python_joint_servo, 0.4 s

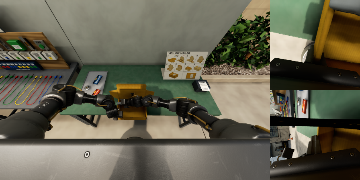R joints 42 10 -87 75 -16 -10 111, 463 141 95, 21 81 -56, 25 -59 -77, 0. L joints 56 22 -112 98 -54 -45 -21, 376 150 19, 18 0 -98, -1 -100 0, 9. Torso joints 907. Base. Head 0 56. Camera 118 -2 811, 56 0 -83, 0 -100 0
right.servo_j([0.725, 0.167, -1.514, 1.310, -0.274, -0.172, 1.931])
right.gripper.move(0.000)
left.servo_j([0.980, 0.381, -1.946, 1.716, -0.950, -0.792, -0.371])
left.gripper.move(0.009)
torso.move(0.907)
base.move(0.000, 0.000, 0.000)
head.move(-0.001, 0.978)

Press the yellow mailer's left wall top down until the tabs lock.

right.servo_j([0.728, 0.167, -1.512, 1.317, -0.293, -0.195, 1.940])
left.servo_j([0.980, 0.380, -1.945, 1.717, -0.955, -0.794, -0.364])
left.gripper.move(0.008)
torso.move(0.906)
base.move(0.000, 0.000, 0.001)
